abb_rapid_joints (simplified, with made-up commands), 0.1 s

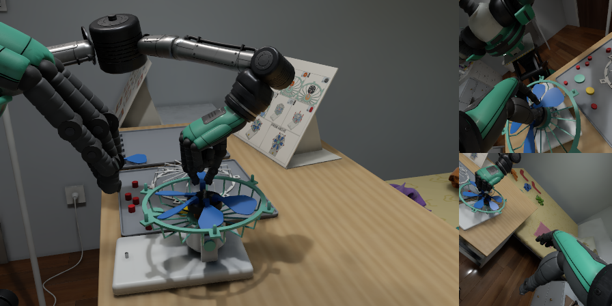R joints 106 79 -51 126 -80 89 -154, 420 -239 322, 0 0 -100, 91 42 0, 96, tips 15 -12 123, 21 106 124, 4 106 125, -13 107 122, -28 104 102. L joints 116 26 -108 64 134 -114 -126, 514 161 150, -7 7 -100, 97 22 -5, 0, tips 15 -36 125, 17 -57 126, 7 -44 67, -10 -41 60, -21 -40 54. Torso joints 161. Base. Camera 575 -510 442, -2 94 -34, 100 2 -1
T_ROB_R: MoveAbsJ [105.9,78.8,-50.8,125.8,-80.2,89.3,-154.4], v10, fine, tool0;
T_ROB_R: g_MoveTo 96.0;
T_ROB_R: Set_thumb [15.0,-12.1,123.1];
T_ROB_R: Set_index [21.1,105.7,124.2];
T_ROB_R: Set_middle [4.0,106.4,125.3];
T_ROB_R: Set_ring [-12.5,106.7,121.6];
T_ROB_R: Set_little [-28.1,104.4,102.2];
T_ROB_L: MoveAbsJ [116.4,25.7,-107.7,63.5,133.9,-113.7,-126.0], v10, fine, tool0;
T_ROB_L: g_MoveTo 0.0;
T_ROB_L: Set_thumb [15.5,-35.9,124.7];
T_ROB_L: Set_index [16.6,-56.7,125.9];
T_ROB_L: Set_middle [6.7,-44.4,67.0];
T_ROB_L: Set_ring [-10.3,-41.3,59.6];
T_ROB_L: Set_little [-21.3,-40.2,54.0];
Set_torso [160.5];
Set_base [0.0,0.0,0.0];

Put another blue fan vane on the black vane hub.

T_ROB_R: Set_thumb [14.9,-12.0,123.1];
T_ROB_R: Set_index [21.1,105.6,124.3];
T_ROB_R: Set_ring [-12.6,106.7,121.6];
T_ROB_L: MoveAbsJ [116.3,26.8,-107.2,65.1,133.4,-112.4,-126.9], v80, fine, tool0;
T_ROB_L: Set_thumb [16.1,-40.9,123.4];
T_ROB_L: Set_index [17.2,-51.6,124.5];
T_ROB_L: Set_middle [6.7,-44.4,66.8];
T_ROB_L: Set_ring [-10.5,-41.3,60.1];
T_ROB_L: Set_little [-20.7,-40.2,54.1];
Set_base [0.0,-0.1,0.0];
